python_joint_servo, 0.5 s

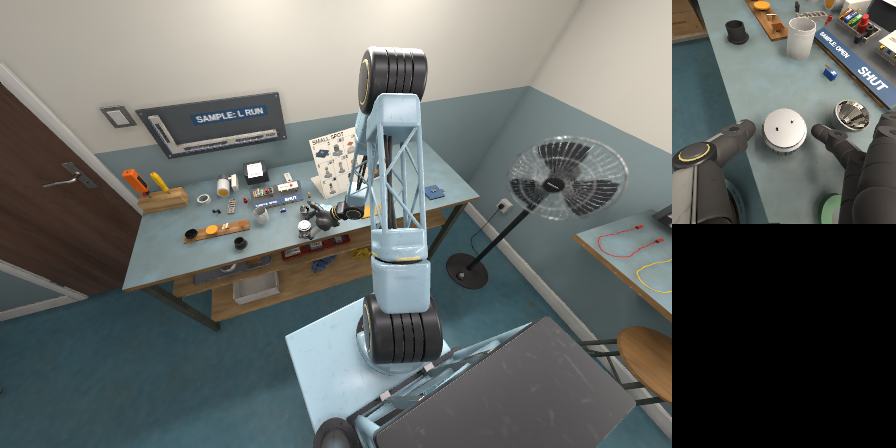R joints 23 45 5 130 -77 -45 95, 631 23 40, 45 62 -64, 81 -59 1, 76, tips 0 -51 176, 30 123 159, 0 48 178, -30 123 159. Torso joints 563. Base. Camera 8 171 857, 55 -27 -79, -43 -90 0
arm.servo_j([0.404, 0.790, 0.092, 2.264, -1.343, -0.785, 1.658])
arm.gripper.move(0.076)
arm.move_thumb(0.000, -0.051, 0.176)
arm.move_index(0.030, 0.123, 0.159)
arm.move_middle(0.000, 0.048, 0.178)
arm.move_ring(-0.030, 0.123, 0.159)
torso.move(0.563)
base.move(0.000, 0.000, 0.000)

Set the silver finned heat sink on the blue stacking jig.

arm.servo_j([0.403, 0.792, 0.091, 2.264, -1.337, -0.784, 1.654])
arm.gripper.move(0.065)
arm.move_thumb(0.000, -0.045, 0.176)
arm.move_index(0.030, 0.125, 0.156)
arm.move_middle(0.000, 0.041, 0.178)
arm.move_ring(-0.030, 0.125, 0.156)
